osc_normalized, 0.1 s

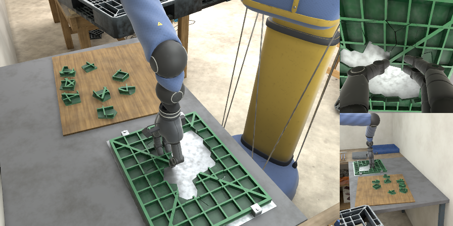R 757 -4 31, 1 -2 -100, -34 -94 2, 34, tips 0 -28 176, 15 28 178, -15 28 178. Base. Camera 1216 430 754, -55 -52 -65, -68 73 0

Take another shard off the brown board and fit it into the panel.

[0.000, 0.000, 0.000, 0.000, 0.000, 0.000, 0.57, 0.000, -0.069, 0.023, 0.000, 0.050, 0.012, 0.000, 0.055, 0.012, 0.000, 0.000, 0.000]
